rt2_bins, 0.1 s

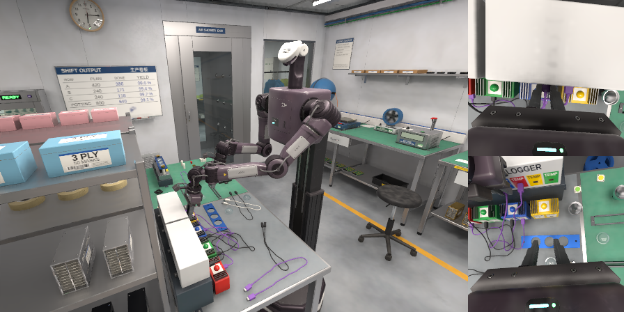R 468 -119 206, 41 8 -91, 2 -100 -8, 30. L 633 4 145, 25 1 -97, 0 -100 -1, 16. Base. Camera 819 905 790, -40 -84 -36, -90 44 -2

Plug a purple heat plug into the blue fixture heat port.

0 128 128 128 128 128 128 186 128 128 128 128 128 128 255 128 128 128
